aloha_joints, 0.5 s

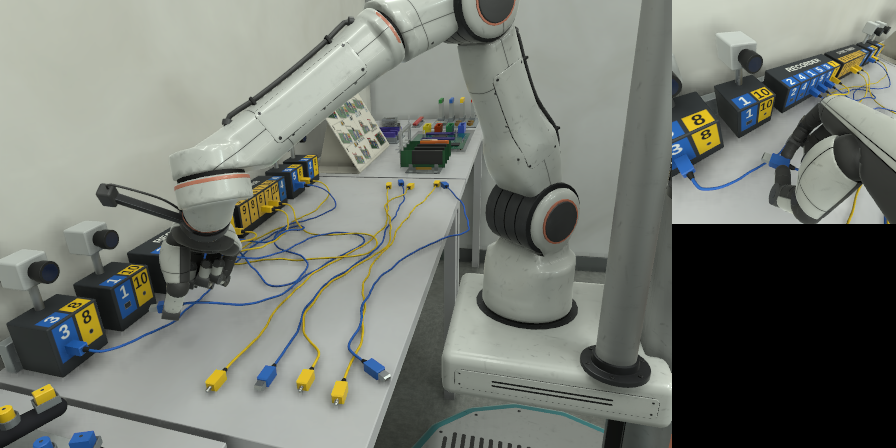R joints -45 16 103 -67 73 117, 580 307 53, 30 20 -93, 47 -88 -3, 1, tips 24 51 154, 26 82 157, 9 64 89, -14 61 80, -31 59 72. Torso joints 344. Base. Camera 86 826 429, 35 -87 -36, -94 -34 -8
[-0.789, 0.283, 1.805, -1.161, 1.272, 2.051, 0.01, 0.024, 0.051, 0.154, 0.026, 0.082, 0.157, 0.009, 0.064, 0.089, -0.014, 0.061, 0.080, -0.031, 0.059, 0.072, 0.344, 0.000, 0.000, 0.000]

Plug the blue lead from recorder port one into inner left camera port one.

[-0.741, 0.519, 1.501, -1.196, 1.585, 2.108, 0.00, 0.026, 0.063, 0.149, 0.028, 0.070, 0.150, 0.009, 0.064, 0.090, -0.014, 0.062, 0.080, -0.030, 0.059, 0.073, 0.344, 0.000, 0.000, 0.000]
